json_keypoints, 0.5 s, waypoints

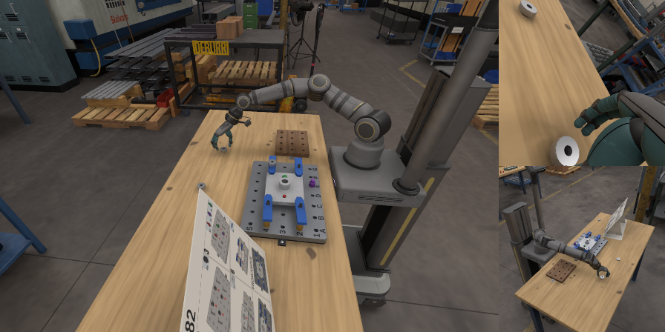R 655 -19 31, -1 1 -100, 87 50 0, 46, tips 13 10 104, 20 69 105, 6 69 106. Base. Camera 417 882 633, 10 -78 -61, -99 -12 -1
{"arm": {"points": [655.4, -20.0, 151.4, 625.8, -35.8, 31.5, 683.3, -2.9, 31.3], "thumb": [12.8, 10.0, 104.2], "index": [19.7, 68.7, 105.2], "middle": [5.8, 69.1, 105.5]}, "base": [0.0, 0.0, 0.000]}

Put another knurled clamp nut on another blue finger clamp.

{"arm": {"points": [656.3, -20.3, 135.5, 626.6, -36.2, 15.6, 684.3, -3.3, 15.4], "thumb": [13.0, 10.3, 104.2], "index": [19.1, 68.8, 104.9], "middle": [5.7, 69.0, 105.5]}, "base": [0.0, 0.1, 0.000]}
